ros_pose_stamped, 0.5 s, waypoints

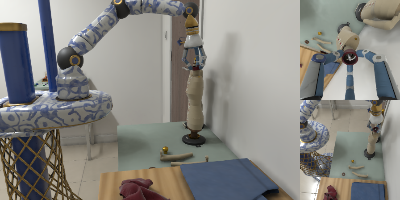R 635 0 384, 15 1 -99, 99 1 15, 37, tips 0 -27 146, 23 13 146, -23 13 146. Base. Camera 260 -1120 533, 13 96 -26, 99 -14 -2
pose: {position: {x: 0.6350, y: -0.0001, z: 0.3839}, orientation: {x: 0.702, y: 0.708, z: 0.057, w: 0.048}}
gripper: {position: 0.0369}
thumb: {thumb_x: 0.0000, thumb_y: -0.0268, thumb_z: 0.1464}
index: {index_x: 0.0227, index_y: 0.0133, index_z: 0.1464}
middle: {middle_x: -0.0227, middle_y: 0.0130, middle_z: 0.1462}
base: {forward: 0.0000, left: 0.0000, turn_left: 0.000}

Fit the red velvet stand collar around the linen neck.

pose: {position: {x: 0.6363, y: -0.0003, z: 0.3762}, orientation: {x: 0.704, y: 0.710, z: 0.027, w: 0.015}}
gripper: {position: 0.0223}
thumb: {thumb_x: 0.0000, thumb_y: -0.0179, thumb_z: 0.1435}
index: {index_x: 0.0115, index_y: 0.0067, index_z: 0.1419}
middle: {middle_x: -0.0116, middle_y: 0.0068, middle_z: 0.1420}
base: {forward: -0.0002, left: -0.0003, turn_left: 0.000}
